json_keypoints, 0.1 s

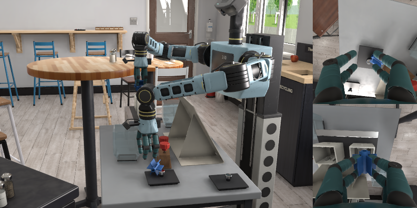R 434 -248 286, 1 0 -100, -12 -99 0, 14, tips 19 -16 129, 19 14 129, -19 15 129, -19 -15 129. L 562 269 132, 0 0 -100, 0 -100 0, 36, tips 18 26 131, 19 -26 131, -19 -26 131, -19 26 131. Base. Camera 925 1404 633, -32 -91 -26, -94 33 1
{"right": {"points": [432.5, -247.7, 406.1, 436.2, -231.5, 286.1, 432.0, -265.0, 286.2], "thumb": [18.6, -15.6, 129.4], "index": [18.6, 14.4, 129.4], "middle": [-18.6, 14.8, 129.3], "ring": [-18.6, -14.8, 129.3]}, "left": {"points": [562.4, 268.7, 251.6, 561.8, 240.6, 131.6, 561.9, 297.0, 131.7], "thumb": [18.5, 26.4, 131.2], "index": [18.6, -26.2, 131.1], "middle": [-18.6, -26.4, 131.3], "ring": [-18.6, 26.4, 130.9]}, "base": [0.0, 0.0, 0.000]}

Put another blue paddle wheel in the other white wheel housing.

{"right": {"points": [427.0, -238.9, 392.2, 429.6, -229.0, 272.2, 426.2, -248.7, 272.2], "thumb": [18.6, -13.1, 128.4], "index": [18.6, 10.3, 127.4], "middle": [-18.6, 9.8, 127.3], "ring": [-18.6, -9.8, 127.3]}, "left": {"points": [562.4, 268.4, 251.4, 561.8, 240.4, 131.3, 561.8, 296.8, 131.4], "thumb": [18.5, 26.6, 131.2], "index": [18.6, -25.9, 130.8], "middle": [-18.6, -26.8, 131.3], "ring": [-18.6, 26.1, 131.0]}}
